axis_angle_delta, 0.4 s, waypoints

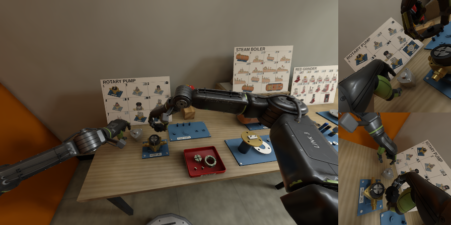R 486 -14 142, 0 -1 -100, 58 81 0, 45, tips 15 16 124, 24 77 125, 6 77 125, -10 43 56, -22 42 51. L 515 154 88, 32 -12 -94, -88 33 -34, 23, tips 14 -20 125, 15 -74 125, 7 -44 74, -10 -40 66, -21 -39 60. Base. Head -8 40. Camera 107 -11 554, 76 -11 -65, -14 -99 0

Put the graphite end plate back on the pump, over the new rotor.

right position: -2.9 3.0 -2.5; rotation: 0.67 0.02 0.74 0.7; gripper: 3.0; thumb: 0.1 1.3 -0.2; index: -0.1 -0.7 -0.1; middle: 0.0 -0.6 -0.1; ring: 0.0 0.0 0.0; little: 0.0 0.0 0.0
left position: 0.0 0.1 0.0; gripper: 2.3; thumb: 0.0 0.0 0.0; index: 0.0 0.0 0.0; middle: 0.0 0.0 0.0; little: 0.0 0.0 0.0
base: 0.0 0.0 0.0
